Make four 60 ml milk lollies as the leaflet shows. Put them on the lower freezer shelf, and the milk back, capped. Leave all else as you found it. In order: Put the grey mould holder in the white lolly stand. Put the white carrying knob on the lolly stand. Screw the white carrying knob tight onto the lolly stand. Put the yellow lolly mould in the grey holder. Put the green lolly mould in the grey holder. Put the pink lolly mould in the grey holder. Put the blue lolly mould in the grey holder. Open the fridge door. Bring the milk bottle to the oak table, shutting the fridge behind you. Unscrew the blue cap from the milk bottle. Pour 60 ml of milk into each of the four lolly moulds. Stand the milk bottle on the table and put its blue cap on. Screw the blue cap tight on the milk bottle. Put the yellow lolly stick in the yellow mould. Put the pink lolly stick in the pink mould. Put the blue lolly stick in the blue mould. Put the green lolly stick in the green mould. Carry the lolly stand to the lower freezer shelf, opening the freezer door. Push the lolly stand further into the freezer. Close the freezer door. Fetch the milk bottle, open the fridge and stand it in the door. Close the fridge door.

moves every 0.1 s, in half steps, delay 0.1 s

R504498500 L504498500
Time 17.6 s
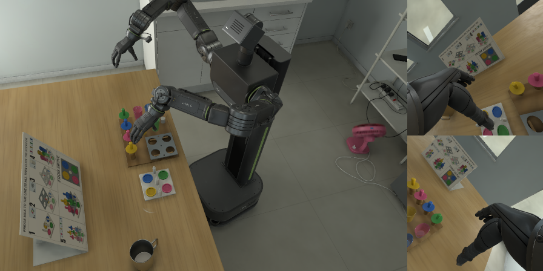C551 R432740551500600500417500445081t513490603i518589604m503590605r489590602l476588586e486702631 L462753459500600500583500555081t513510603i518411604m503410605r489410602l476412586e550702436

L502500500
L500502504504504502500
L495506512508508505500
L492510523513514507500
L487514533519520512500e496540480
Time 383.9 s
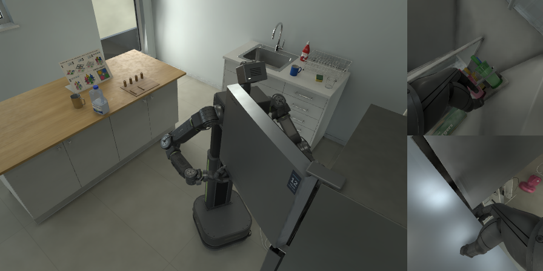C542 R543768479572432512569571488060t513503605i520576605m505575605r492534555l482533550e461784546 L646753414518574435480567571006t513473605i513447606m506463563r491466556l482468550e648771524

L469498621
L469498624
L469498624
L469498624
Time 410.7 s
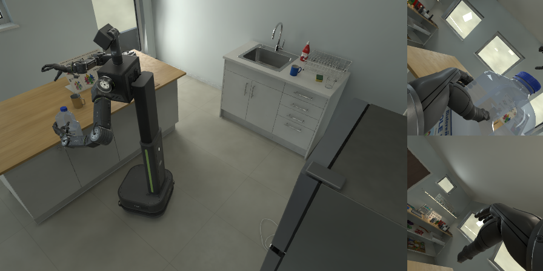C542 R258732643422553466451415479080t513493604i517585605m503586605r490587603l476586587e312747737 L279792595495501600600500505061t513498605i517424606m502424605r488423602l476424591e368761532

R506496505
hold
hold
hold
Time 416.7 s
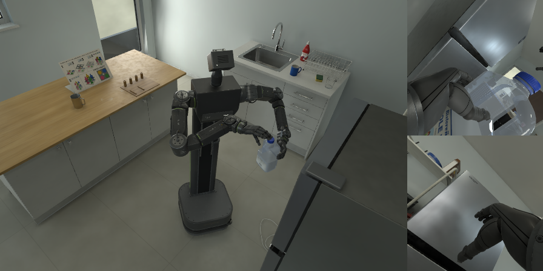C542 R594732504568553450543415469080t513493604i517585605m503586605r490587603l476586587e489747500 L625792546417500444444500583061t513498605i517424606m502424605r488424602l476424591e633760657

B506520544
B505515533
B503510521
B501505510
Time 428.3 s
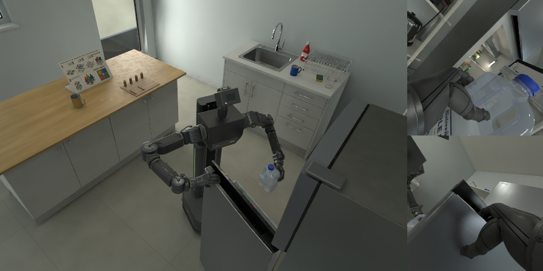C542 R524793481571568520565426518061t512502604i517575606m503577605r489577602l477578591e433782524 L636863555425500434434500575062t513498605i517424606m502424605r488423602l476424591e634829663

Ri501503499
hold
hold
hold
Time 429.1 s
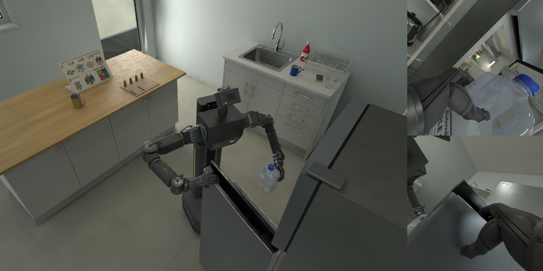C542 R523794481570569521566427519063t512502604i518577605m503577605r489577602l477578590e434781524 L637863555425500434434500575062t513498605i517424606m502424605r488423602l476424591e634829663

hold
Rl499500500
hold
hold
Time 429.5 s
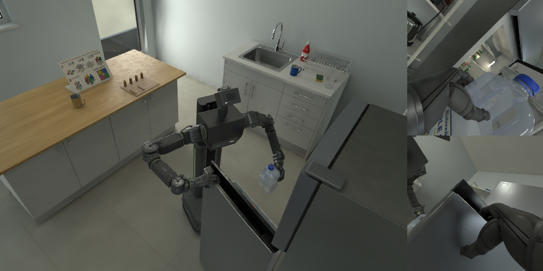C542 R523794481570569521566427519062t512502604i517576605m503577605r489577602l477579590e434781523 L637863555425500434434500575062t513498605i517424606m502424605r488423602l476424591e634830663

L490496490
Rl499500500 L481496472500502503500
L464496445499502504500
L449494423498504506500
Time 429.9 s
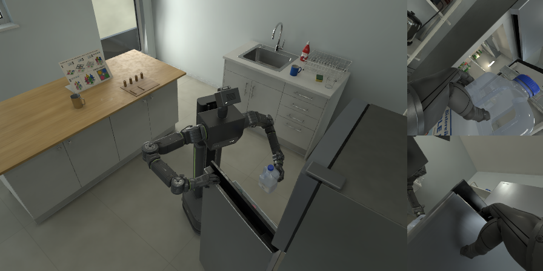C542 R523794481570569520566427519062t512502604i517576605m503577605r489577602l477578591e434781523 L635863552425500434434500575062t513498605i517424606m502424605r488423602l476424591e634832660

L437494406498504506500
L432494399495504506500
L432494396496504505500
L432494396498504506500
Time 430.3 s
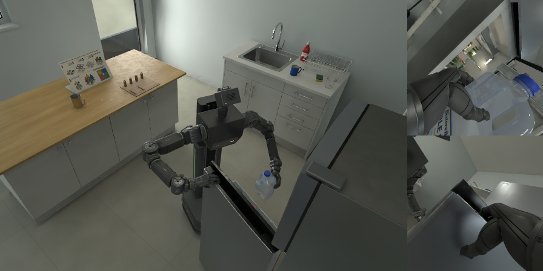C542 R523794480570569520566427519062t512502604i517576605m503577605r489577602l477578591e434781523 L626863538423496436436500577062t513498605i517424606m502424605r488423602l476424591e634839652

R497500503 L431494395498504506500
L431494395498504506500
L431494395498506506500
L431494395498506506500
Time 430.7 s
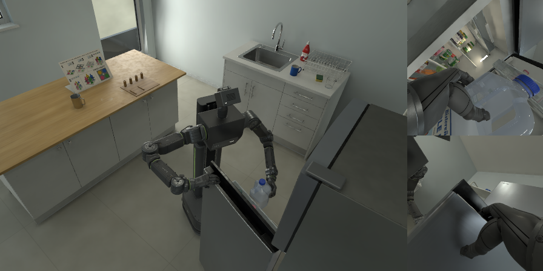C542 R523794480570569520566427519062t512502604i517576605m503577605r489577602l477578591e434781523 L614863519422492438438500579062t513498605i517424606m502424605r488423602l476424591e632849636

L429494397498504506500e463538396
L430494399496504505500
L424494410496502505500
L419492419499502504500
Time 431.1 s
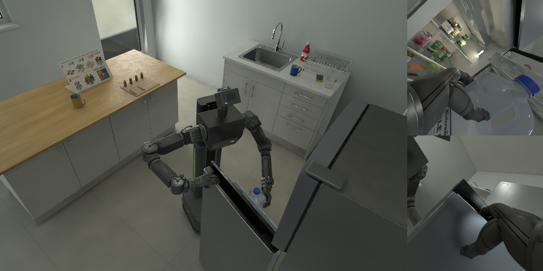C542 R523794480570569520566427519062t512502604i517576605m503577605r489577602l477579590e434782524 L601863498420488442441501581062t513498605i517424606m502424605r488423602l476423591e624857614

L413494432
L410494440
Rl499499500 L409494444
L409494447
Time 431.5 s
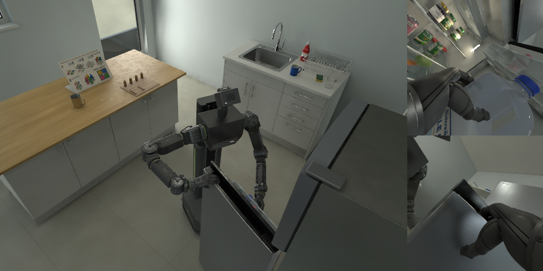C542 R523794480570568520566427519062t512502604i517576605m503577605r489577602l477579590e434782524 L588863487419487442442500581062t512498605i517424606m502424605r488423602l476423591e617859604

L418494452
L427494459
R502500504500500500500 L443494469
L456494478
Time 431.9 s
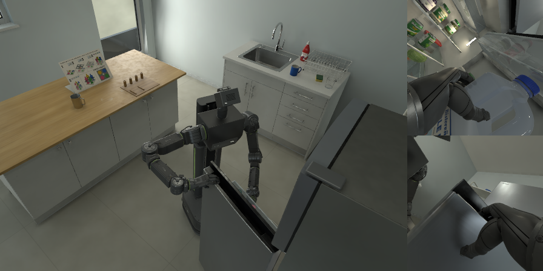C542 R523794480570568520566427519062t512502604i517576605m503577605r489577602l477578591e434782524 L573863478420487442442500581062t512498605i517424606m502424605r488423602l476423591e606860595

L471498485t509457491i499520499m502512499l499503501
L482502491
Ri501501500l499500499 L490510497
L494518501
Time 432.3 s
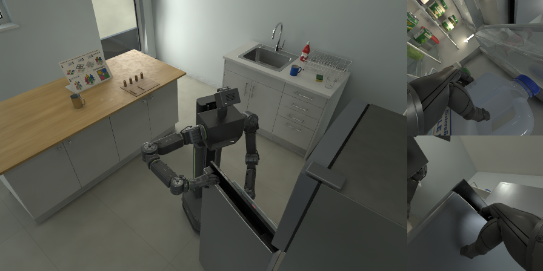C542 R523794480570568520565427519062t512502604i517576605m503577605r489577602l477578591e434782524 L567864474420487442442500581062t513498605i516424606m502424605r488423602l476423591e600860590

L499524502
Rl499501499 L500530503
Ri500501501 L500538503
L500548503
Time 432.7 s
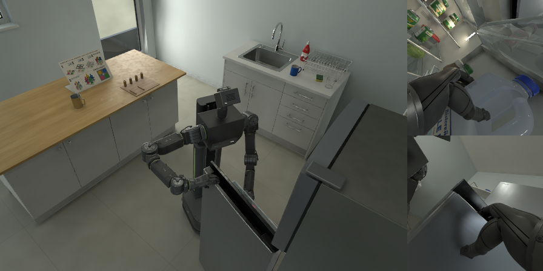C542 R523794480570568520566427519062t512502604i518576605m503577605r489577602l477578591e434782524 L566868474419487442442500581062t513498605i516424606m502424605r488423602l476423591e599860590

Rl498501499 L500558503
Rl498501499 L500564503
Ri500501499l498501499 L500560503e488486464
Rl499502499 L499548502e495484462
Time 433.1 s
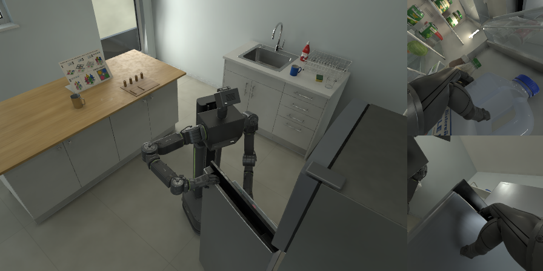C542 R523794480570568520566427519062t512502604i518576606m503577605r489577602l477579590e434782523 L566879474419487442442500581062t513498605i516424606m502424605r488423602l476423591e595859587

L500534503e500488469
L502520501e497490475
Rl498502499 L500512503e499492482
L502504501e501494486
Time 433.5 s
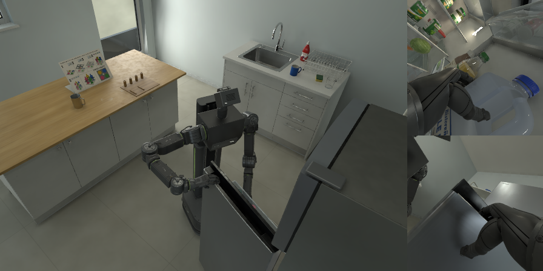C542 R523794480570568520566427519063t512502604i518577605m503577605r489577602l477579590e434781524 L566887474420487442442500581062t513498605i516424606m502424605r488423602l476423591e594857581

Rl498502498 L500502503e502498491
Le501500496
Rl499502498
hold
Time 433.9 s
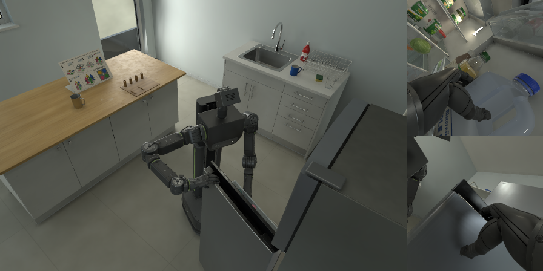C542 R523794480570568520566427519062t512502604i517577605m503577605r489577602l476580590e434782523 L566888474420487442441501581062t514498605i517423606m503424605r488423602l476424591e594856580

Ri501500500l499502498 Lt506458491l498503501
Rl499502498 L500496503
Rl499502498
Rl499502498
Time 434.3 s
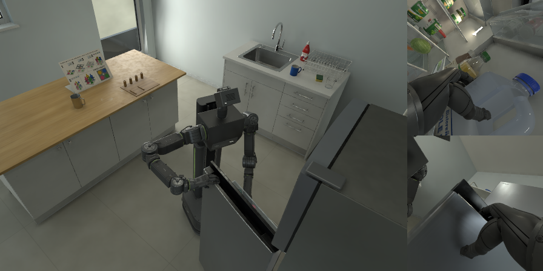C542 R523794480570568520566427519062t512502604i518576605m503577605r489577602l476580590e434782523 L566888474420487442441501581062t514498605i517423606m503424605r488423602l476424591e595856580

Rl499502498 L499496502500500503500
Ri500501501l499502498 L500496503
Rl499502498
Rl499502498
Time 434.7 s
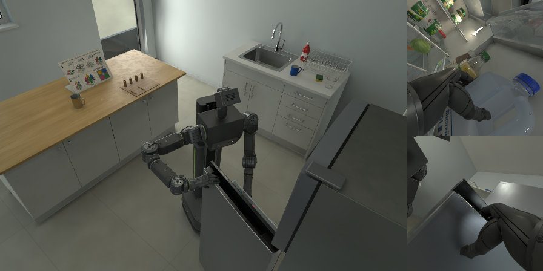C542 R523794480570568520566427519062t512502604i518576605m503577605r489577602l477580590e434782523 L566888474420487442441501581062t514498605i517424606m503424605r488423602l476424591e595857581

R502498504l499502498 Lt505457491i500520499l499503501
Ri500501499l499502498 L500496503502500501500t505459492i500519499l500503501
Rl499502498 L500498503500500500500t502480499i500509500m501506499r500502500l500501500
Lt501500500i499500500m500500501r500499500l499500500
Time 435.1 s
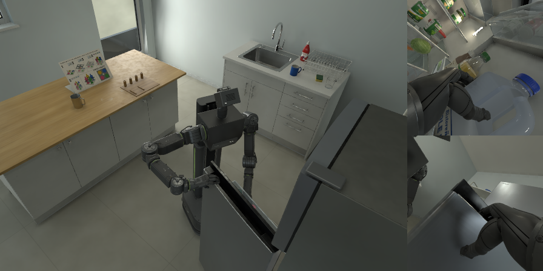C542 R523794480570568520566427519062t512502604i518576606m503577605r489577602l477580590e434782523 L567888474420487442441501581062t514498605i517423606m503424605r488423602l476424591e595857581

Lt500501500i500499500m500499500l499499500
Rl499502498 L500498500t501500500i500498500m500498500r500498500l499498499
Rl499502498 Lt501500500i500497500m500497499r500497500l500497499
Ri500502500 Lt501502500i500496500m500496500r500496500l500496499
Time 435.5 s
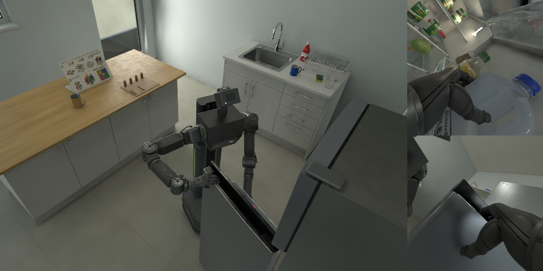C542 R523794480570568520566427519062t512502604i518576605m503577605r489577602l476580590e434781523 L567888474420487442441501581067t513502604i517422606m503422605r488422602l476423591e595857581

Rl499502498 Lt501508499i500494500m500492500r500492500l500492496
Rl499502498 Lt500509498i500494499m501492500r501493500l500493496
Rl499502498 Lt499505500i501496499r501495500l500494497
Rl499502498
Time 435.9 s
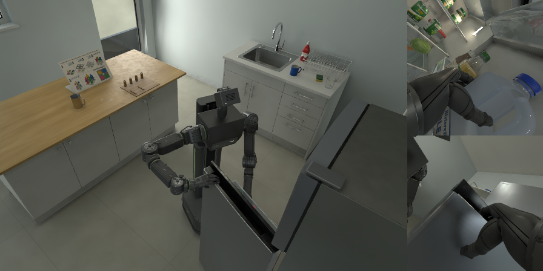C542 R523794480570568520566427519063t512502604i518577605m503577605r489577602l476580590e434781523 L566888474420487442441501581081t514508603i517414605m503415605r488414603l476418589e594856580

Rl499502498 Lt499499501
Rl499502498 Li500496499
Ri499500500l499502498
Rl499502498
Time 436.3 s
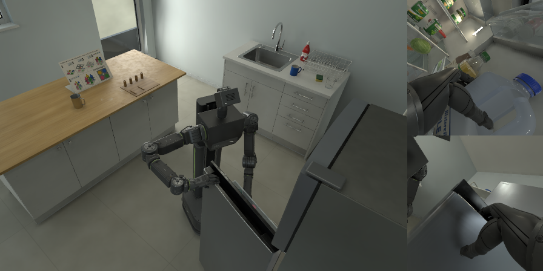C542 R523794480570568520566427519063t512502604i518577605m503577605r489577602l476580590e434781523 L566888474420487442441501581081t512510603i518416606m504412605r489412603l476414587e594856580

Rl499502498 Lt500499500
Rl499502498
Ri501499500l499502498
Rl499502498
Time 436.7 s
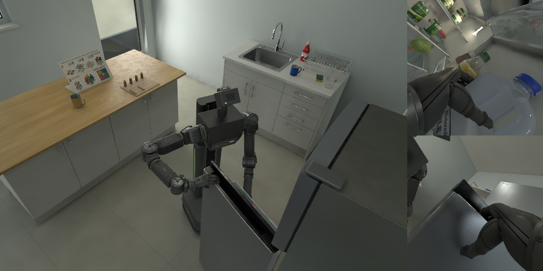C542 R523794480570568520566427519063t512502604i517577605m503577605r489577602l476580590e434781523 L567888474420487442441501581081t512509604i518413605m504412605r489412603l476414587e594856580

Rl499502498
Rl499502498
Rl499501498
L500500503
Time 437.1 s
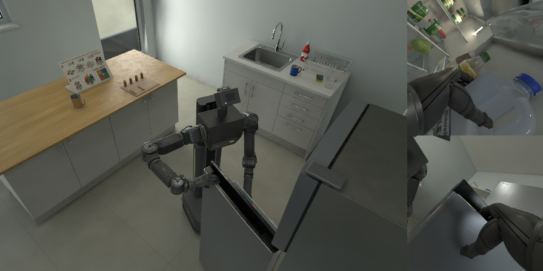C542 R523794480570568520566427519062t512502604i518576605m503577605r489577602l476580590e434781523 L566888474420487442441501581081t512509604i518413605m504412605r489412603l476414587e594856580

Rl500499500 L506502505
Rl501499502 L516502513
Rl501498502 L528504523e531506520
L540504533e540510530
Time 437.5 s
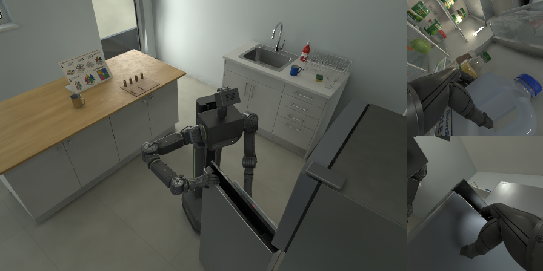C542 R523794480570568520566427519062t512502604i518576605m503577605r489577602l476581589e434781523 L567888475420487442441501581081t512509604i518413605m504412605r489412603l476414587e595857581

L551506539e544510538
Rl500498501 L556504542
L559502545
L558500549500500500500
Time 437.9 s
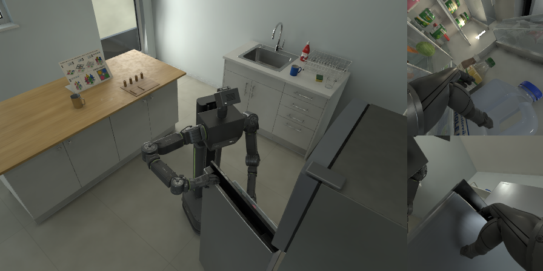C542 R523794480570568520566427519062t512502604i518576605m503577605r489577602l477579590e434782523 L577889481420487442441500581081t512509604i518413605m504412605r489412603l476414587e604859590

L562492557
L566482571501498498500
L569470584501498498500
L572464592503498497500
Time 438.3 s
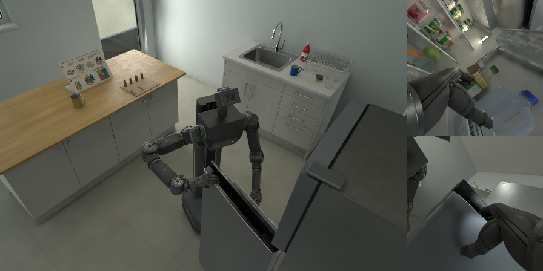C542 R523794480570568520566427519062t512502604i518576605m503577605r489577602l477579590e434782523 L586888490420488441441500581081t512509604i518413605m504412605r489412603l476414587e612860599

Rl501498501 L571462593503498497500
L570462592501496498500
L558468578501498498500
L545476559498498499500
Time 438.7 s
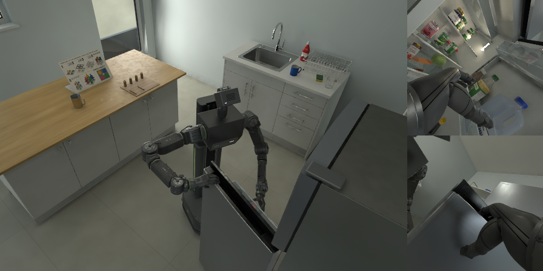C542 R523794480570568520566427519062t512502604i518576605m503577605r489577602l477579590e434782523 L599882506421492439439500579081t512509604i518413605m504412605r489412602l476414587e623857618

L527484537
Ri500501500
Rl500498501
L502498501500500500500
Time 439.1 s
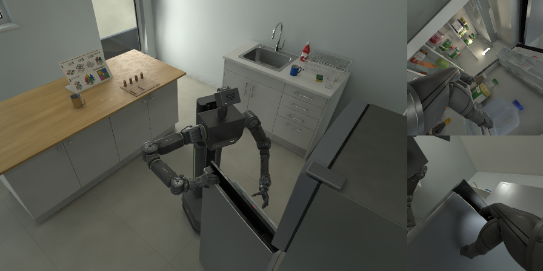C542 R523794480570568520566427519062t512502604i518576605m503577605r489577602l477578590e434782523 L605879514421492439438500579081t512509604i518413605m504412605r489412602l476414587e627854626

L502500501
hold
R505498507 L505496509
R512498510500502500500 L512492517t500499500i500501500m500501500r500501500l500501500
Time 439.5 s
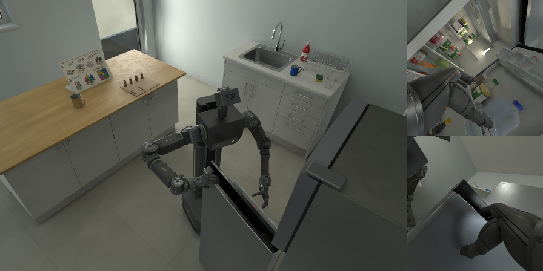C542 R523794480570568520566427519062t512502604i518576605m503577605r489577602l477578590e434781523 L605879514422492439438500579081t512509604i518413605m504412605r489412602l476414587e628854626

R526496519500504500500 L527486537501500498500t500501500i500499500m500499500r500499500l500499499
R541496528500508500500 L543478555501498498500t500499501i500501500m500502500r500501500l501500500
R559494538500510500500 L556470571503498497500t500501500i500499500m500499500r500499500l500497498
R574496545500514500500i500503500 L563466582503496497500t500498500i500501500m500501500r500501500l500499499
